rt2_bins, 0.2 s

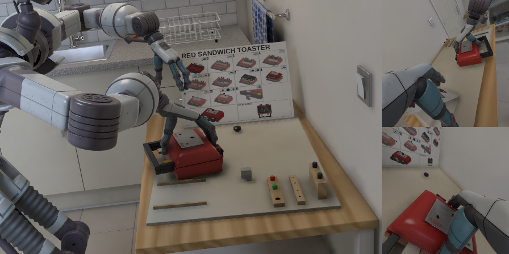R 589 -75 71, 4 -8 -100, 96 27 2, 119, tips 21 -22 147, 31 137 149, 6 137 153. L 524 294 179, 0 0 -100, -74 67 0, 115, tips 22 10 153, 30 -125 155, 6 -126 155. Base. Camera 703 -1709 754, -6 93 -35, 99 2 -11

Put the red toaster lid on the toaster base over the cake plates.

0 129 128 129 128 128 128 0 128 128 128 128 128 128 128 128 128 128 128 128 128 128 128 9 128 128 128 128 128 128 128 128 128 128 128 128
